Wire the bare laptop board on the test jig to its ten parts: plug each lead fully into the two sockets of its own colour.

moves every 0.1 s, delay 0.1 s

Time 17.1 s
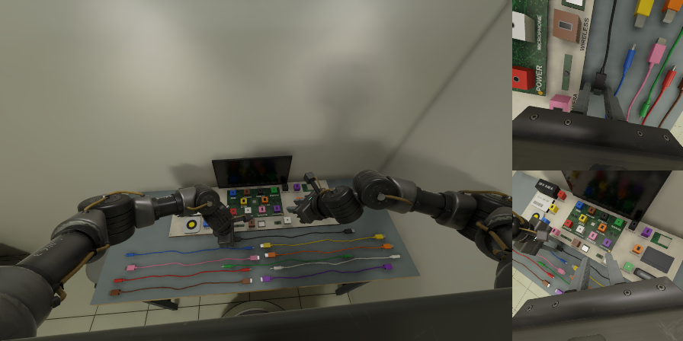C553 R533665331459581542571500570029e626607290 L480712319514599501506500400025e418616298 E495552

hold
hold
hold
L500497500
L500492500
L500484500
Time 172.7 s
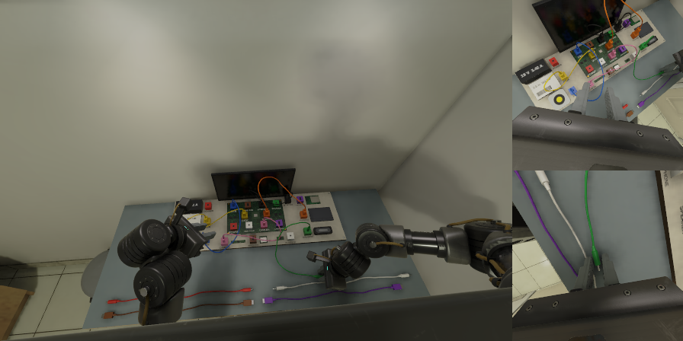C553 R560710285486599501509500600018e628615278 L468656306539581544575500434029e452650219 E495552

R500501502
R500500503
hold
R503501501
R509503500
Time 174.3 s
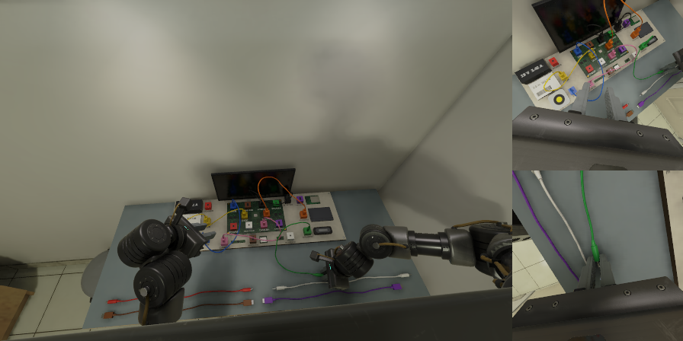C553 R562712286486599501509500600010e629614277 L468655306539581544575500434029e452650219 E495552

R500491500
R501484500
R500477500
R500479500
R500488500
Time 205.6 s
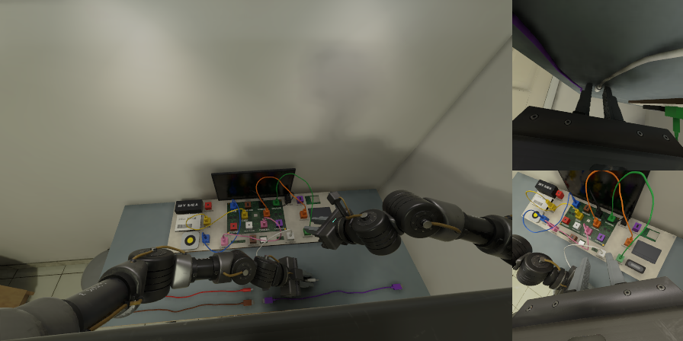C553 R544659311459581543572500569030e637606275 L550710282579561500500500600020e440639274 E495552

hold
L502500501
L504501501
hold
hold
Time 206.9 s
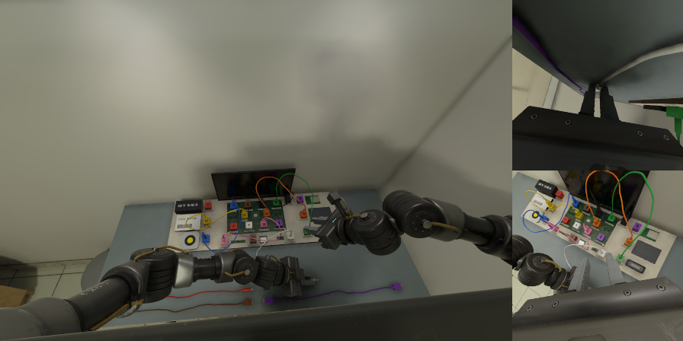C553 R544659311459581542572500569030e637606275 L552710282579561500500500600009e441639274 E495552

hold
L500497500
L500492500
L500484500
L499477500
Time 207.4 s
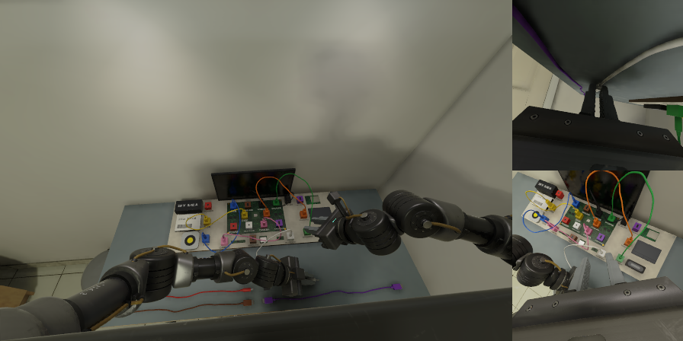C553 R544659311459581543572500569030e637606275 L552710282579561500500500600009e440638274 E495552

L500479500
L500488500
hold
hold
hold
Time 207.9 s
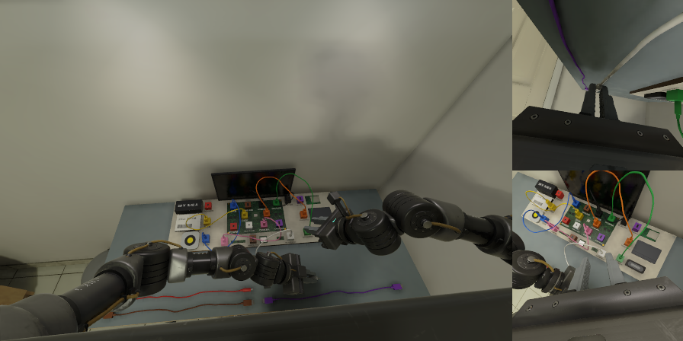C553 R544659311459581542572500569030e637606275 L552702282579561500500500600009e437637277 E495552

L498487501498498500500
L494474503495495499500
L487463509487487497500
L479461514478478495500
L473463518472472493500
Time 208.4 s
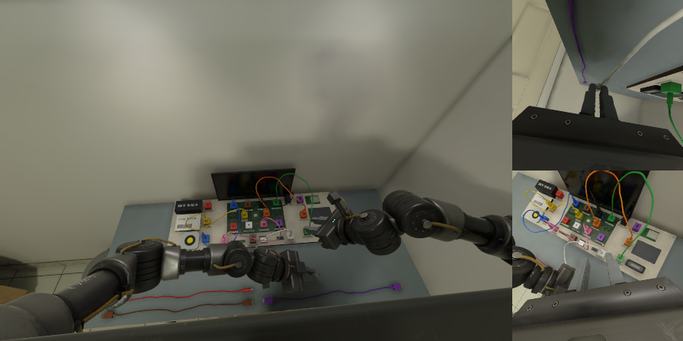C553 R544659311459581542572500569030e637606275 L549693284580560501492508599009e432636278 E495552

L470469520469470493500
L469475521468470493500
L470479522468470493500
L470483522468470493500
L470485522467470494500
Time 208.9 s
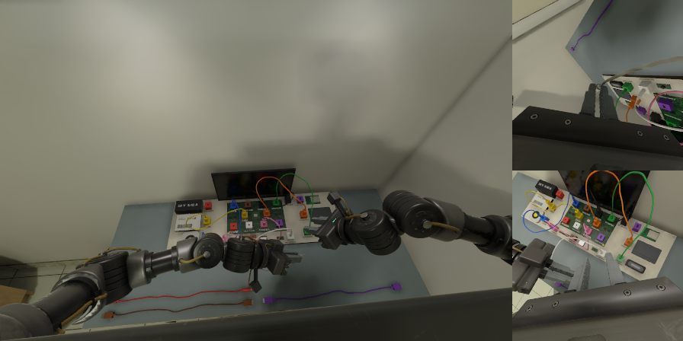C553 R544659311459581542572500569030e637606275 L534678294582555513451558565009e415638270 E495552

L470486523467470495500
L471487523467471495500
L472489523467471495500
L473490522467472495500
L473493522469472496500
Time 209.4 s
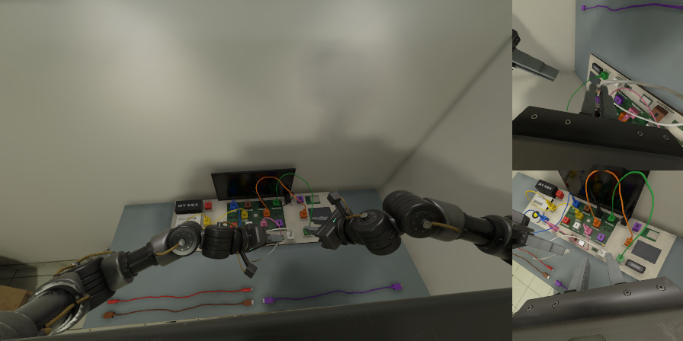C553 R544659311459581543572500569030e637606275 L519671306578558522442581493009e406637267 E495552

L473495523469472497500
L473499524469471497500
L473504525468470497500
L474512525468469497500
L476519525468469497500
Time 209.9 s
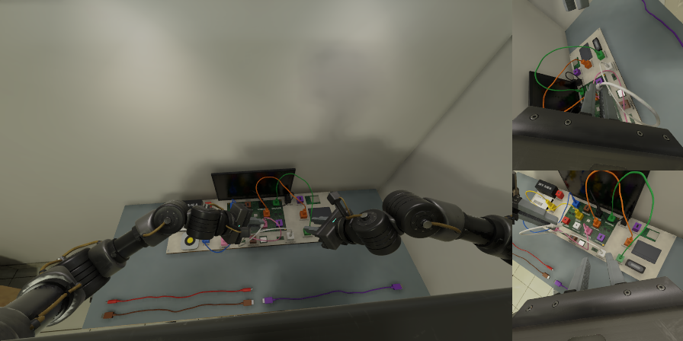C553 R544659311459581543572500569030e637606275 L506669318570567525467561428009e402633271 E495552

L480528522469468496500
L484534520470467496500
L489540515472470497500
L493540512476474497500
L496535508484482498500
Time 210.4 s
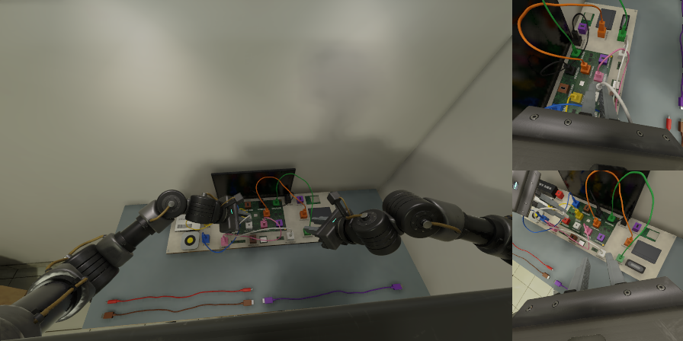C553 R544659311459581543572500569030e637606275 L496684329561577522519513403009e407634272 E495552

L498528505490488499500
L499516503
L500506501499498500500
L500501500
hold
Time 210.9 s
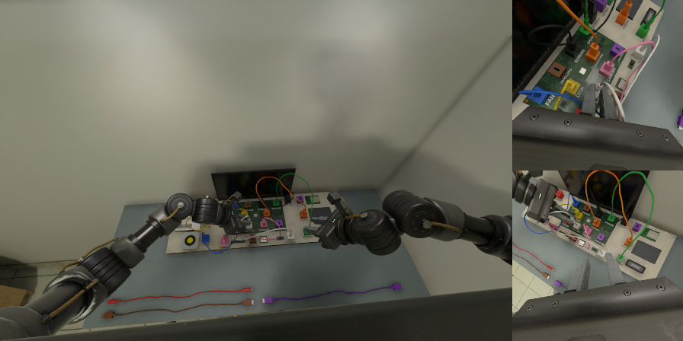C553 R544659311459581543572500569030e637606275 L495696331558579520537496407009e413637271 E495552

hold
hold
L499503500
L499507500
L499508499
L499506499
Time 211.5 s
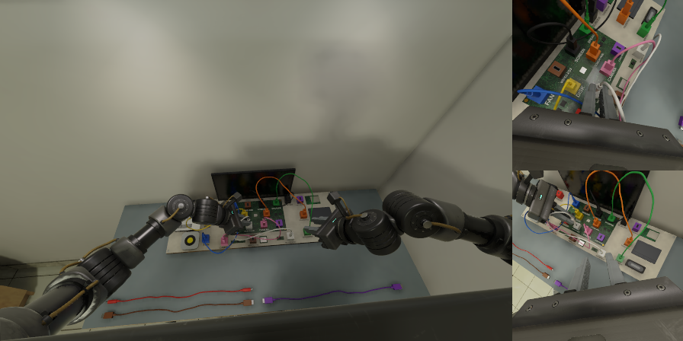C553 R544659311459581542572500569030e637606275 L495697331558579520537496407009e413637271 E495552

L500505500499500500500
L500506500
hold
L500503499500500501500
hold
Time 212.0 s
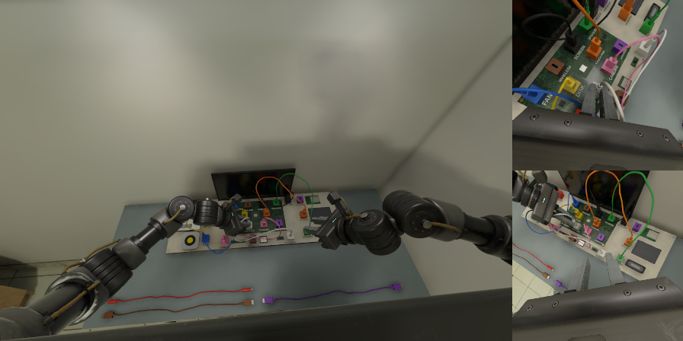C553 R544659311459581543572500569030e637606275 L495700331558579520537496407009e413637271 E495552

hold
L499504500
L499506500
L500507500499500501500
L500509500
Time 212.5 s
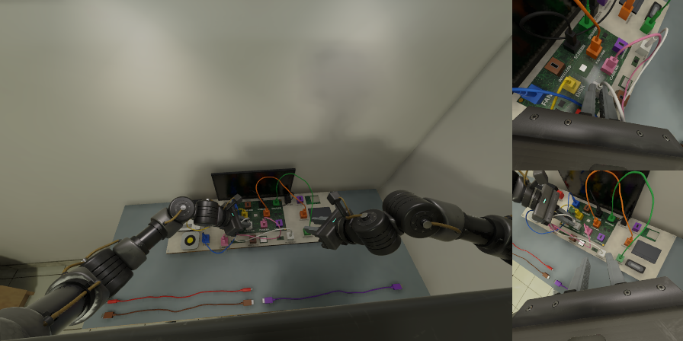C553 R544659311459581543572500569030e637606275 L495700331558579520537496407009e414637271 E495552

L500511500499500502500
L499513500499500503500
L499511500499500502500
L499511500
hold
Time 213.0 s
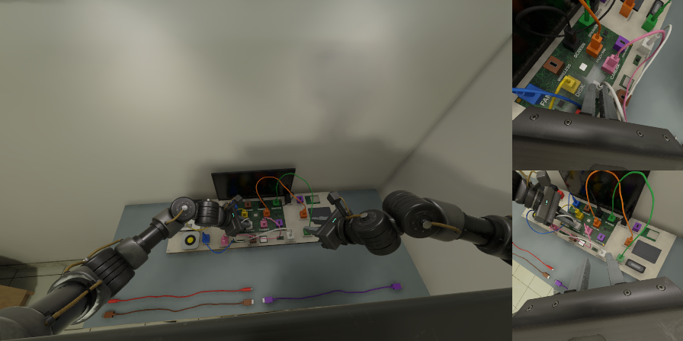C553 R544659311459581543572500569030e637606276 L495702332558579520537496407009e415637272 E495552

hold
L500506500499500501500
L500501500500499500500
L500500500
L500499500500500500500
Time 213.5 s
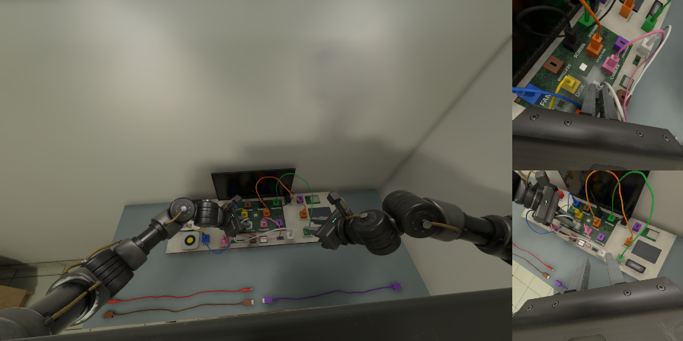C553 R544659311459581542572500569030e637606275 L495702331558579520537496407009e414637271 E495552

hold
hold
hold
L500499500500500500520
hold
hold
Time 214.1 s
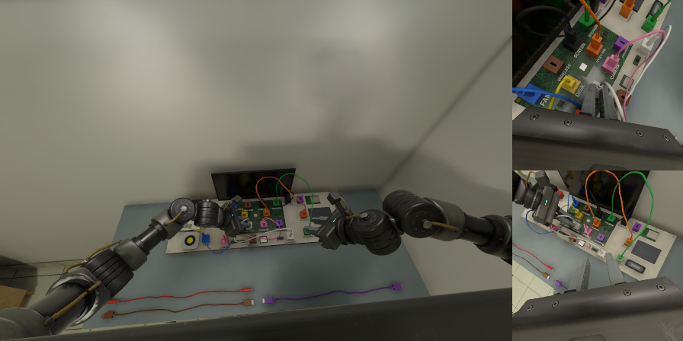C553 R544659311459581542572500569030e637606275 L495702331558579520537496407009e414638271 E495552

hold
hold
hold
L498499500
L493489498
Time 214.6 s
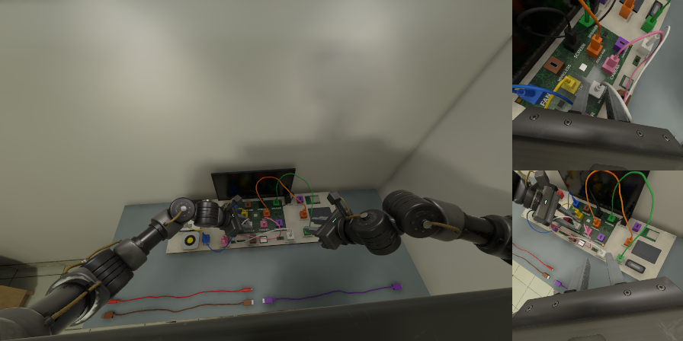C553 R544659311459581543572500569030e637606275 L495701331558579520537496407029e414637271 E495552

L487477495500499500500
L483465493501497501500
L482461493502494504500
L485466495505487508500
L488474496508481510500
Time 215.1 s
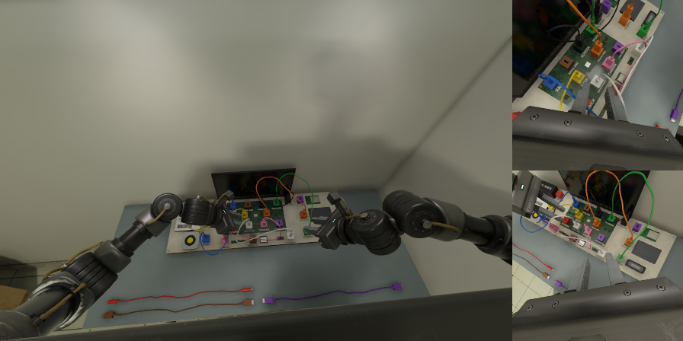C553 R544659311459581542572500569030e638606275 L488687329554580526543500410029e406636269 E495552

L490477495510478509500
L488476495511479506500
L487476494511484499500
L484476494509490493500
L478474494505497486500e462489479
